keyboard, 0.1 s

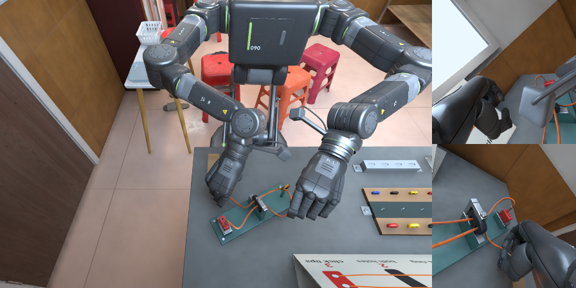R 15 577 252, -5 100 -2, -53 -5 -84, 0, tips 18 39 106, 19 52 108, 7 44 69, -10 40 61, -21 40 55. L 152 466 171, -25 90 -37, 51 44 73, 6, tips 17 -32 107, 18 -62 108, 6 -43 74, -10 -40 66, -21 -39 60. Base. Camera 593, -2 80 60, 100 2 0

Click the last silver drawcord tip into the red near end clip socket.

R> a3 r7 s2 k2 q1 l3 ring 0 1 0 little 0 0 -1
